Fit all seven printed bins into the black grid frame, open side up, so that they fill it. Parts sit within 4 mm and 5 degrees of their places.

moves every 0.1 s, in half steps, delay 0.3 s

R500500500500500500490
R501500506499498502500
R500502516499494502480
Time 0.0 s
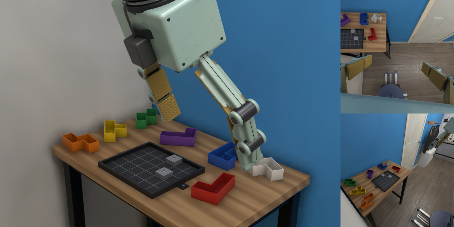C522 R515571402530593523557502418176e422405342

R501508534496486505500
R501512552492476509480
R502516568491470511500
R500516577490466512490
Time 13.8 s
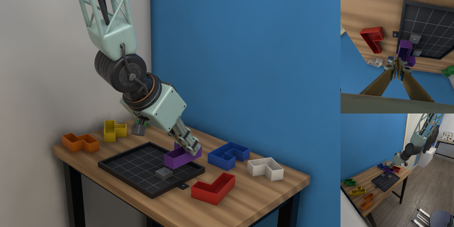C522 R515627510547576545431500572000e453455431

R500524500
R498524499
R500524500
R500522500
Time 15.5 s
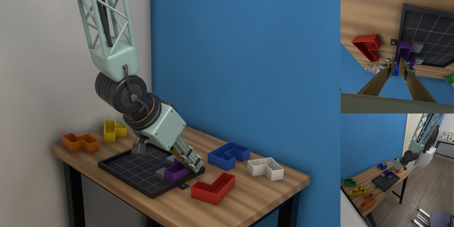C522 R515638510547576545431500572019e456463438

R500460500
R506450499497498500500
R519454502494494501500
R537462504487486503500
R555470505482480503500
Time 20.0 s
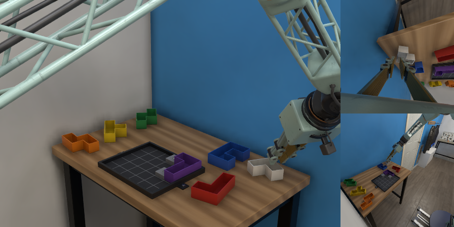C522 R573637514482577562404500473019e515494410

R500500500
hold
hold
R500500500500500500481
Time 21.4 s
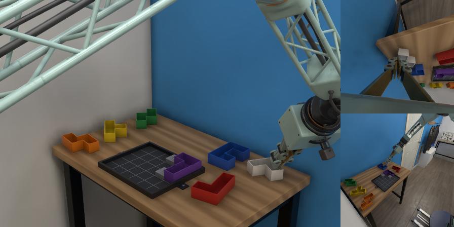C522 R573639514483577562404500473000e516496411

R494452498497502500500
R488464498493506502500
R473476496489514501500
R456480490484524500500
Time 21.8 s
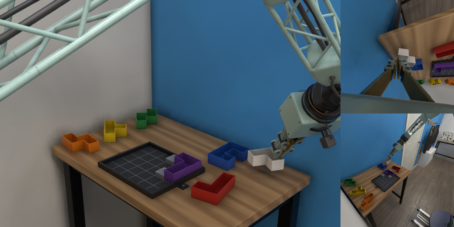C522 R573630514483577562404500474000e513489409

R444484486480530499500
R439488484478532498500
R434490486478532498500
R430488482481532498500
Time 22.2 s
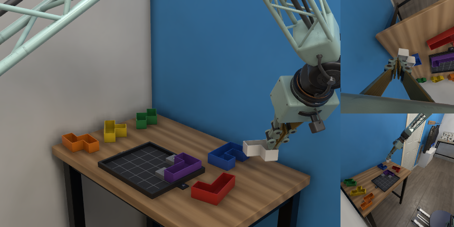C522 R568624513489580559401498485000e506478409

R425490481484534495500
R421492480488536493500
R415494478491536492500
R416496476493532492500
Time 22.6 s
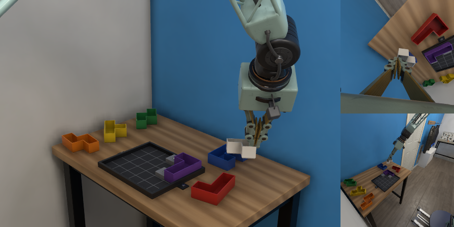C522 R554621509504587549401499510000e489463411

R440500485497522495500
R468506492498510499500
R485508493499504502500
R487502494500504500500
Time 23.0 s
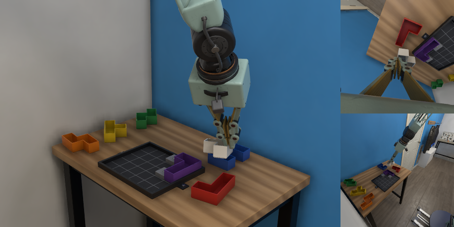C522 R537619504522588541407506536000e471451414

R487500494500504500500
R487502494500504500500
R487502494500504500500
R487502494500506497500
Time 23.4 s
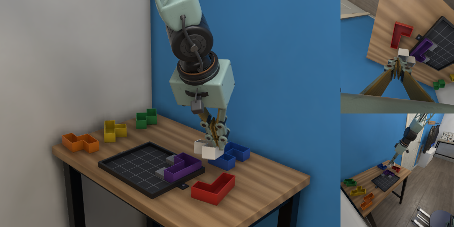C522 R531619503526588539410508542000e467449416

R486506489500506497500
R487502494501504498500
R485504496501504498500
R482506493500504500500
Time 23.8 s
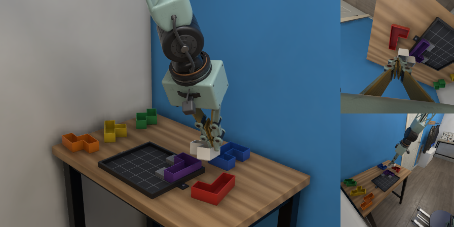C522 R529620502528588539411508545000e464448416

R492492509504506498500
R479518478499506502500
R473498491503506497500
R463492504513516490500
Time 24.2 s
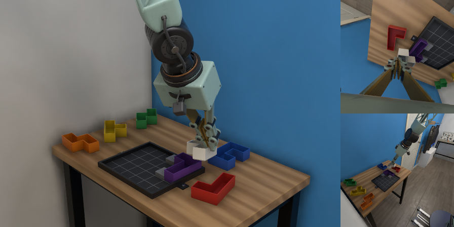C522 R526618503531587539413510548000e461447417

R413540445504522498500
R419514479516522490500
R410524468517524495500
R423524471516520500500
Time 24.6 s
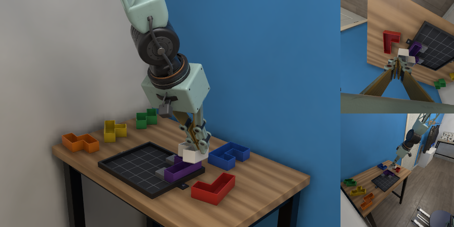C522 R518621498534586538418508556000e458446418

R438522478512514502500
R461516484509508502500
R479508494
R494502498500502503500
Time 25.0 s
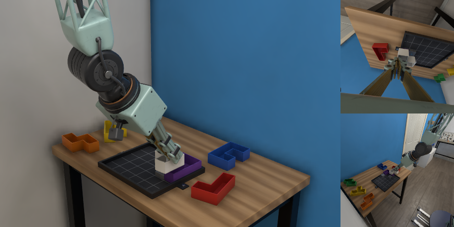C522 R501625493545578543428504569000e446446425

hold
R500500500
hold
hold
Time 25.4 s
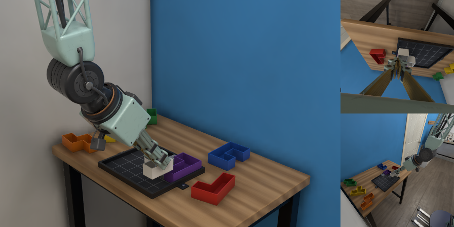C522 R495627491547576544431500572000e443448428

R500504500
R502510501
R502514501
R500518500
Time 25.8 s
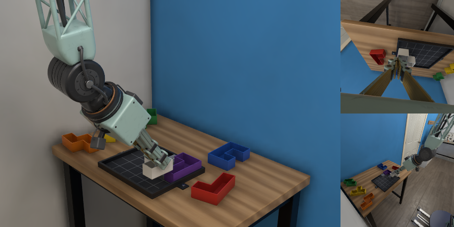C522 R495627491546577544431500573000e443447428

R500522500
R500524500
R500524500
R500524500
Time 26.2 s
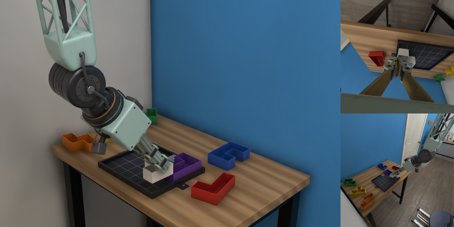C522 R495630492546577544431500573000e445450430

R500520500
R500516500
R500512500
R500508500
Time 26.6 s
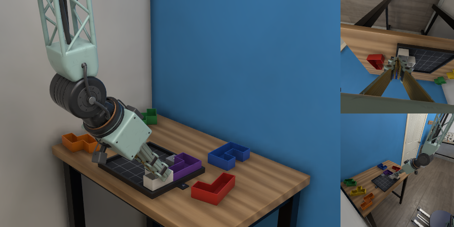C522 R495636492547577544431500573000e446454434

hold
hold
R500502500500500500513
hold
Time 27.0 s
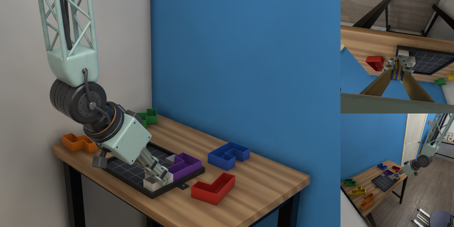C522 R495638492547577544431500573000e447457436

hold
hold
hold
hold
R500480500
